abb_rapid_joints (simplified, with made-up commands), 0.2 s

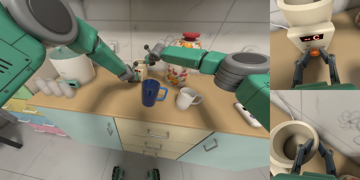R joints 93 8 79 53 66 41 39, 813 -54 116, 74 22 -64, 34 -94 7, 13. L joints 118 -11 21 81 33 15 144, 705 19 41, 72 -26 -64, -27 -96 8, 28. Torso joints 234. Camera 128 3 439, 74 4 -67, 5 -100 0
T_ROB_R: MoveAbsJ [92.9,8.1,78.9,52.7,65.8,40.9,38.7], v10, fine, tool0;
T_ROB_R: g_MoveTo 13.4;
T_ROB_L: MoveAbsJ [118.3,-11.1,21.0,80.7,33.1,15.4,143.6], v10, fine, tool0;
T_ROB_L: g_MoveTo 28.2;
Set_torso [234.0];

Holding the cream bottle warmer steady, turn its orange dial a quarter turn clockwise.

T_ROB_R: MoveAbsJ [92.7,8.3,79.1,52.6,66.2,40.6,38.5], v10, fine, tool0;
T_ROB_R: g_MoveTo 8.3;
T_ROB_L: MoveAbsJ [118.2,-10.9,21.2,80.6,32.8,15.4,143.6], v10, fine, tool0;
T_ROB_L: g_MoveTo 41.5;
